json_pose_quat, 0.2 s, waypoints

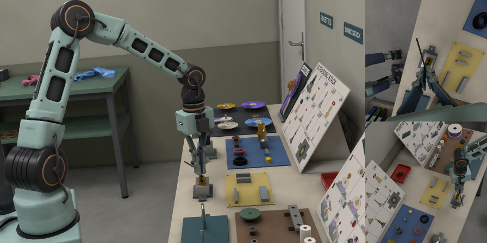R 467 161 84, 0 0 -100, 97 25 0, 3. Base. Camera 131 -1048 646, 23 92 -31, 96 -27 -10
{"arm": {"position": [0.467, 0.161, 0.084], "rotation": [0.000, -0.612, -0.791, 0.000], "gripper": 0.003}, "base": [0.000, 0.000, 0.000]}

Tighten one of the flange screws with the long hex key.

{"arm": {"position": [0.465, 0.160, 0.084], "rotation": [0.002, -0.390, -0.921, 0.001], "gripper": 0.000}}
